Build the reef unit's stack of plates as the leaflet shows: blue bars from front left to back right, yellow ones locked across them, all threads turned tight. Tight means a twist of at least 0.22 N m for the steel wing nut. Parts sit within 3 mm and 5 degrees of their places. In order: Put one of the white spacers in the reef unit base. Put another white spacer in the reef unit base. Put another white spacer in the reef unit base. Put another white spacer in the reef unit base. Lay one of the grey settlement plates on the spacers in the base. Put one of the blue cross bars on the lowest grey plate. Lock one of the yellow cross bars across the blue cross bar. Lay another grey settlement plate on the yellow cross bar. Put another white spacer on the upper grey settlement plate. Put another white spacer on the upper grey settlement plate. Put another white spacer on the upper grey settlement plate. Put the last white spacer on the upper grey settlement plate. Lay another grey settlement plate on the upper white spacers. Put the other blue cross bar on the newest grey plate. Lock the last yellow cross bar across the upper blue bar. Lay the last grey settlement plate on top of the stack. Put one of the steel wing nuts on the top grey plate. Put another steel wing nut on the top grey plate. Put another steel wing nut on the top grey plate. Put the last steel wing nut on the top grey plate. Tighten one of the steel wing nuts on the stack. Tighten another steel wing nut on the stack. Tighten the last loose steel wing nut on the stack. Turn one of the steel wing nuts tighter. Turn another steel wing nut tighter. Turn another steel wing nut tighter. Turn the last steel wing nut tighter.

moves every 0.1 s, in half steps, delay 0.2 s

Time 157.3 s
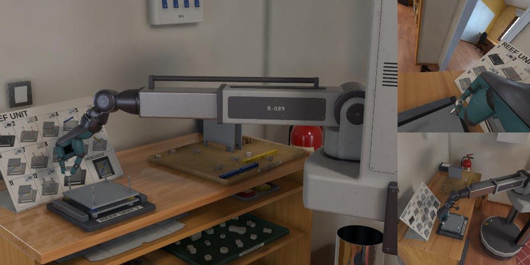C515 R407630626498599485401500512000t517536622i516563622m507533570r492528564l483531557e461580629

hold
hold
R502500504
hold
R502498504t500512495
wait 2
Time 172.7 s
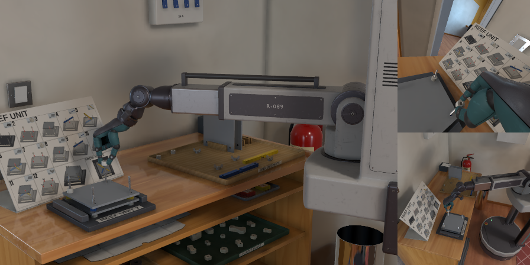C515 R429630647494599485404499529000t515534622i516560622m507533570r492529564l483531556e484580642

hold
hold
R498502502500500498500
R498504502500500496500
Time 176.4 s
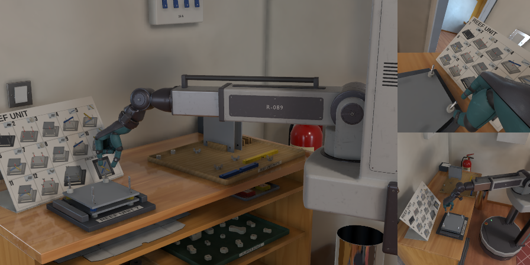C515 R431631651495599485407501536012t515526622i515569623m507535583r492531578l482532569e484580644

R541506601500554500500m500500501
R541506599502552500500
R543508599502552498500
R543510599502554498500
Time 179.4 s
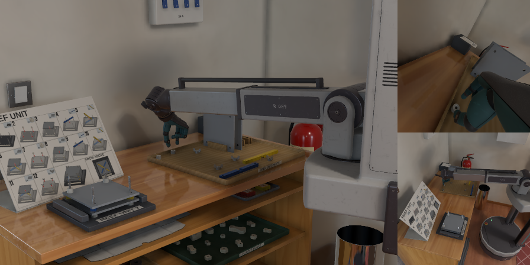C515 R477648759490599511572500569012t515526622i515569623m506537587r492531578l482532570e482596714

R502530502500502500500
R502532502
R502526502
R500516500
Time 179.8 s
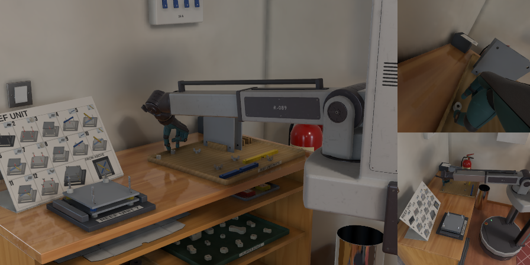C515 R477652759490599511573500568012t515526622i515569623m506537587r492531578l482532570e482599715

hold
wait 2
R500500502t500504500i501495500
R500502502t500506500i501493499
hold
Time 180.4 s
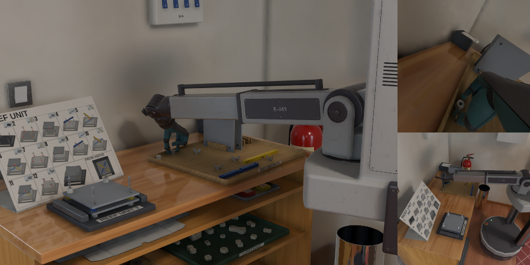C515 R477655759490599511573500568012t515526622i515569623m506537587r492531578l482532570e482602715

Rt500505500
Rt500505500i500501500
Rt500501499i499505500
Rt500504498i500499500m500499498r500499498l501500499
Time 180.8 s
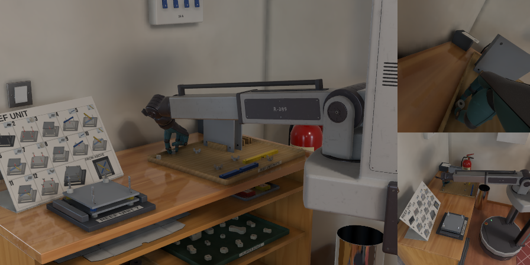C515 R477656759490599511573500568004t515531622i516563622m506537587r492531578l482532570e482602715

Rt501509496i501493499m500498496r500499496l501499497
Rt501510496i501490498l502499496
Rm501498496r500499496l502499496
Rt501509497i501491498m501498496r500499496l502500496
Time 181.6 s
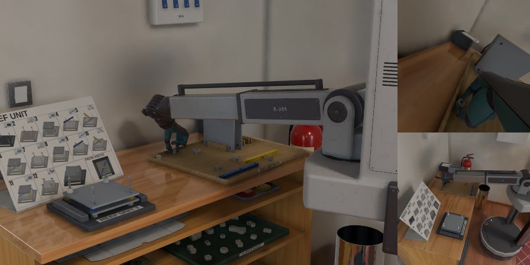C515 R477656759490599511573500568000t515535621i516564622m507534581r492530573l484531564e482602715

Rt501506498i501496499m500500498r500500497l500501500
Rl500501501
hold
hold
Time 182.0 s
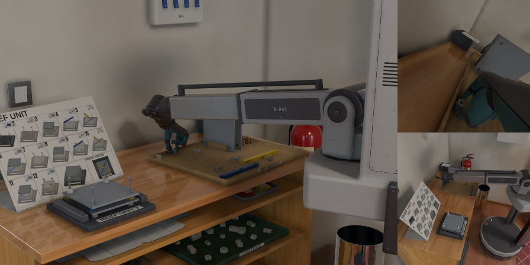C515 R477656759490599511573500568000t515534621i516564622m507532577r492529569l483530561e482602715

R496482494500496500500
R493466481500492500500
R486464451500478500500
R476470422500464500500
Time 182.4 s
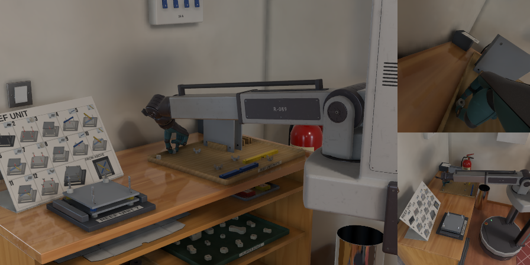C515 R477654759490599511572500569000t515535621i516564622m507533576r492529569l483531561e482601714

R471472408500458500500
R469474403500456500500
R471476404500456500500t501505499i500495499
R471474404500456500500t501506499i500494499
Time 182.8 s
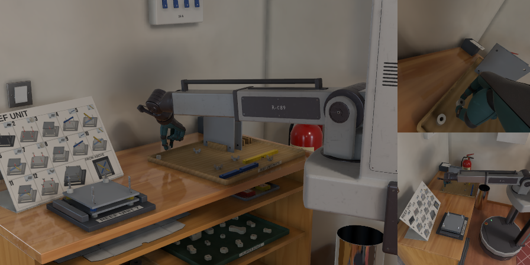C515 R472647743488599509554499584000t515535621i516564622m507533576r492529569l483531561e485595698

R469474403500456500500t501508498i501492499m500500499r499500497l501500500
R469476403500456502500t501509497i501491498m500500497l501500498
R469476403500456502500t501510497i501490498m500500496r500500496l501500497
R471478406498456500500t501511496i501489497m500500496r500500496
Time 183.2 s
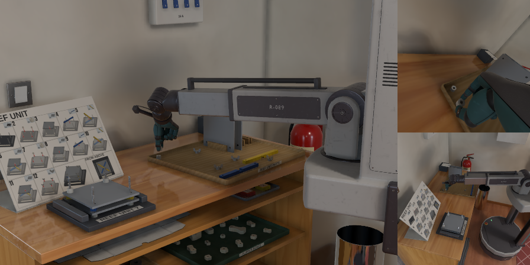C515 R465641722486599505523499597000t515535622i515564622m507533576r492529569l483531561e490590678

R469480405498456500500i502488498r500500496
R469480403500456502500m500500498l500500499
R469482403500454502500t502511496
R467482403498454500500
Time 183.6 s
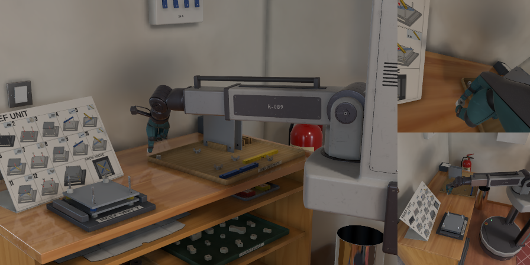C515 R458636700485599500490499599000t515536622i516564622m507533572r492529565l483531558e494586661

R467484405498456500500
R469486403498454502500
R469486403498454502500
R467486403498456500500
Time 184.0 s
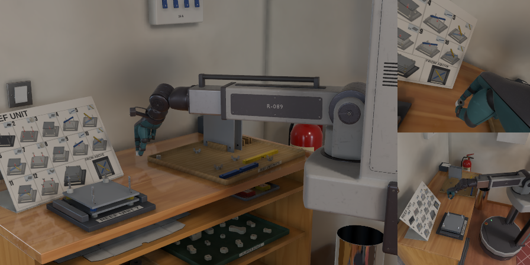C515 R452632678486599495457498590000t515535622i516562622m507533570r492529564l483531557e497582647

R465488403498454500500
R467490403498454502500
R467492403498454502500
R465492401498454500500
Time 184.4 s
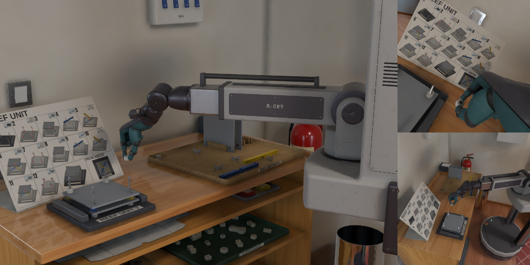C515 R445629656489599491429498570000t516535622i516562622m507533570r492529564l483531557e497580636

R465494401498454500500
R467494403498454500500t502513496i501491498
R467494403496454500500
R467494403496454500500
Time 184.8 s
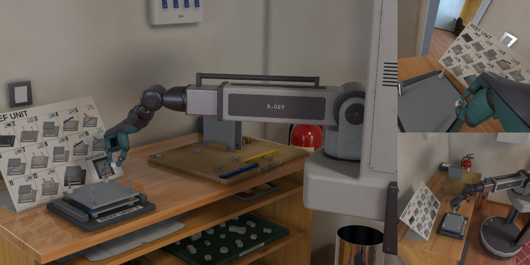C515 R438627634492599488409498541000t516535622i516562622m507533570r492529564l483531557e493578626

R467496405498456502500
R470500416498460502500
R478514444498472500500
R488526473498486500500
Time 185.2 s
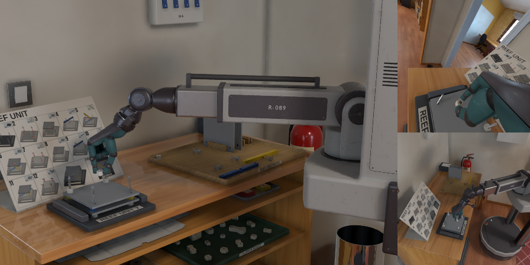C515 R431626612497599486400498508000t516535622i516562622m507533570r492529564l483531557e486577617

R495520492t502511496i501493499m500500499
Rt501508497i500497499m500499500l501500501
R500500504498500500500t501507498i500498500m500500503r500501500l501500503
Rt501506498m500500504r500501502l501500504
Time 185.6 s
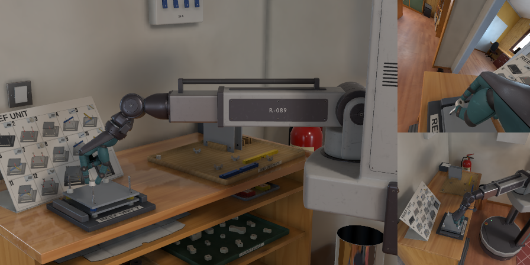C515 R428630603498599485400498495000t516535622i516562622m507533570r492529564l483531557e482580614

Ri501496499m500501504l501500504
Rm500500503r499500502l501500503
hold
R500500504
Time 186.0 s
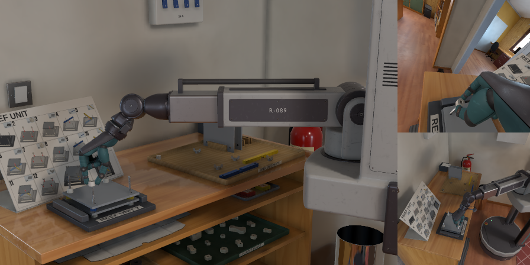C515 R428630603499599484400498495000t516536622i515564623m507533573r492530566l483531559e481581614

hold
R500498504
hold
hold
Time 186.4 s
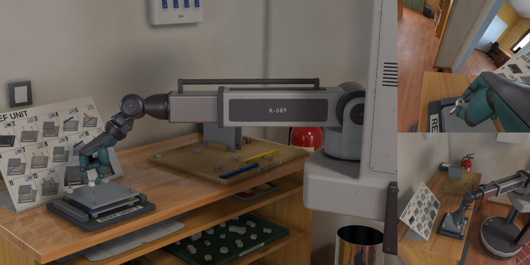C515 R428630603499599484400498495000t516536622i516565622m507533576r492529568l483531561e481581614

hold
R502502504
R502506506
R502508506
R500508504
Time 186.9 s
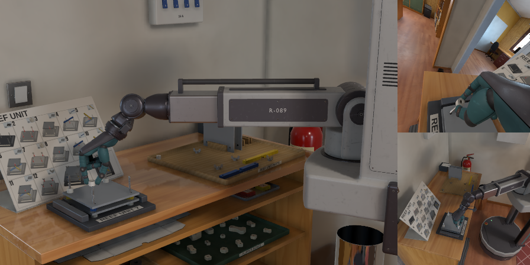C515 R428630604499599484400498495000t516536622i516565622m507533576r492529568l483531561e482581614

R500510502
R500512502
R500518502
R500526502
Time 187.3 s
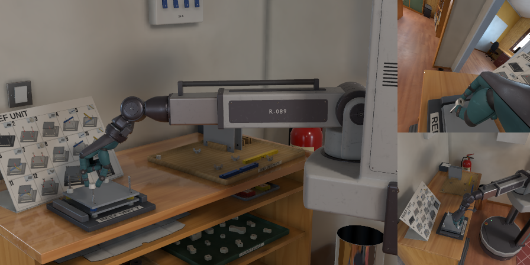C515 R428633604498599484400498495000t516536622i516565622m507533576r492529568l483531561e482582615

R500534502
R500540502
R502536502
R500524502500500502500
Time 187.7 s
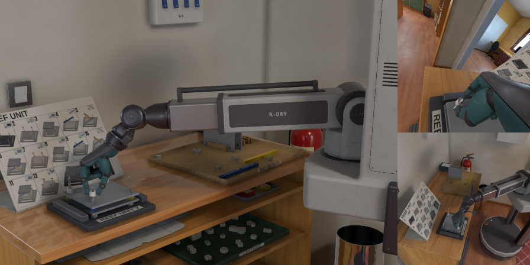C515 R428639604499599484400498495000t516536622i516565622m507533576r492529568l483531561e482587615

R500512504
hold
hold
R500500502
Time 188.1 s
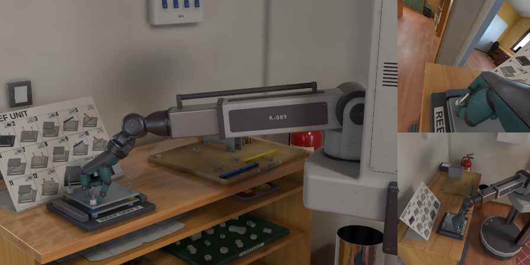C515 R428644604498599484400497495000t516536622i516565622m507533576r492529568l483531561e482592615

Rt500504499i500496500m500500501
Rt500501500i500499500m500500501l500500501
R500502502t500499500i500500499m500500499r500500499l500500499
Ri500501500m500500499r501500500l501500500
Rt500498500r501500500l501500500
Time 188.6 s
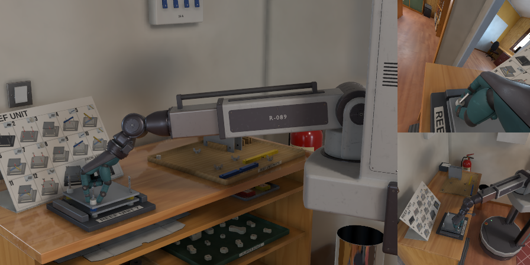C515 R429644604498599484400497495000t516536622i516565623m507533576r492529568l483531561e482592615

Ri500501500r499500500
Rt500496500i500502500r499500500
Ri500502500
Rt500495501i500501500
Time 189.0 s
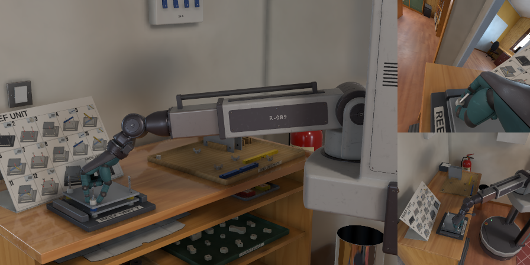C515 R429644604498599484400497495000t516535621i516566623m507533576r492529568l483530560e482592615

Ri500499499
Rt500496501
R500498502t500496501i500498500
R500480502t500496501i500498500
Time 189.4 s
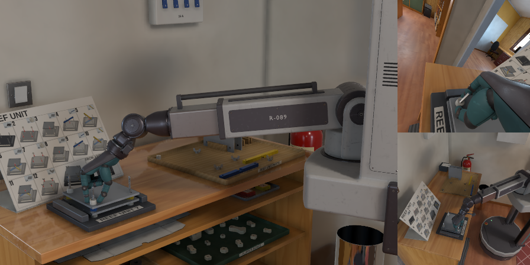C515 R429644604498599484400497495002t516534621i516568623m507533576r492529569l483530560e482592615

R502456506i500497500
R505434516498502500500t500497500i500501500m500501504r500501503l500501504
R510426533498504498500t499496500m500500506r500501506l500501505
R517452561500508498500t499497500i499504501m500500506r499501507
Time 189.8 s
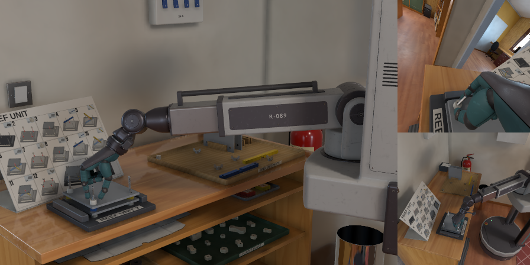C515 R429639604498599484400497495004t516530622i516565622m507533575r492529569l483530560e482588615

R523480590500512498500m499501505
R529496600498514496500r500501503l500501506
R528500602500514496500m500501503r500501502
R528502604500514496500m500501502l500500504
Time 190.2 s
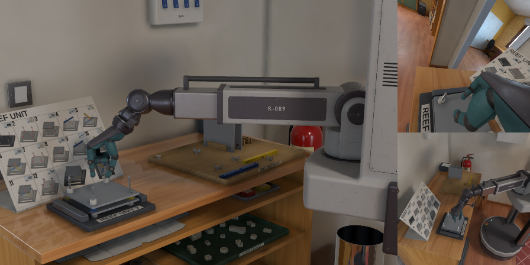C515 R432628617498599484400498501009t515526622i515568623m507533582r491530576l483531565e486579624

R528502604500516496500m500501502l500501502
R528502602500516496500m500501502
R528502602500514496500m500502502
R528504602500514498500
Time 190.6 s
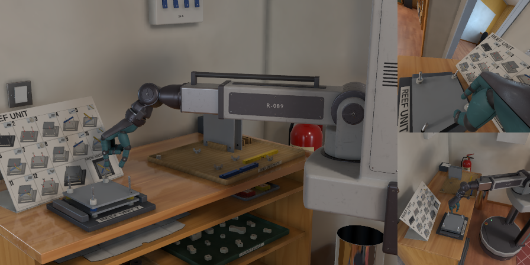C515 R439629639499599483401501512010t515526622i515569623m506535585r491532578l482532570e491579640

R526506602502514498500
R527508600502514496500
R527510598500514496500
R529510600500516496500
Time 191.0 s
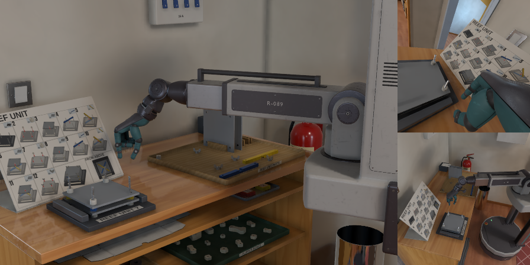C515 R445629661499599483403502523011t515526622i515569623m506536587r491532579l482532570e496579656

R528512602500516496500
R529514600500514496500
R527514600500514496500
R527516600500514498500
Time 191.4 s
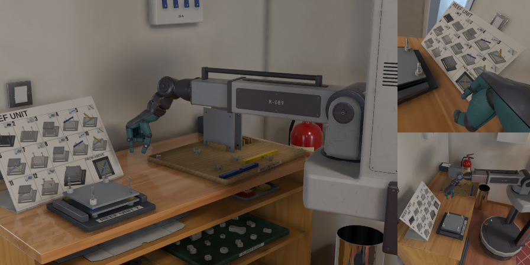C515 R452632683499599483406505534011t515526622i515569623m506536587r491532579l482532570e500580672

R529516600500514498500
R529518598500514496500
R527520598500514496500
R527520598500514498500
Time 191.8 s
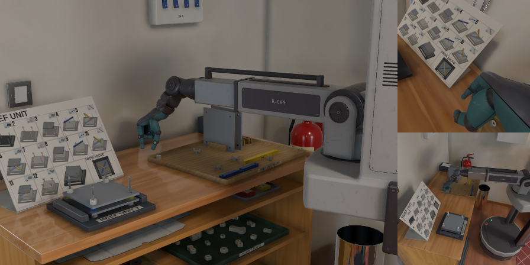C515 R458635705499598482410507543011t515526622i515569623m506536587r491532579l482532570e504583689

R527520598500514498500
R525520594500514496500
R522520584500514496500
R516526557
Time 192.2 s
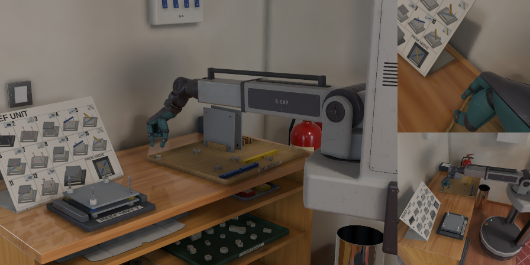C515 R464640727500598481415510553011t515526622i515569623m506536587r491532579l482532570e507586706

R508530529500504500500
R503520510
hold
hold
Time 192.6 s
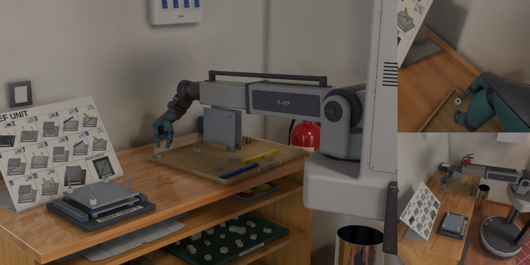C515 R468645740500598481419511558011t515526622i515569623m506536587r491532579l482532570e508591717

hold
hold
R498500498
hold
hold
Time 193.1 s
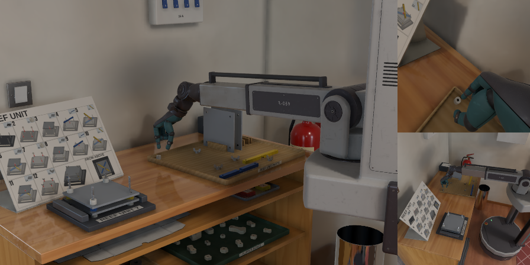C515 R468646740500598481420511558011t515526622i515569623m506536587r491532579l482532570e508591717

R500500500
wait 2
R498512502
R496522502
R496526502
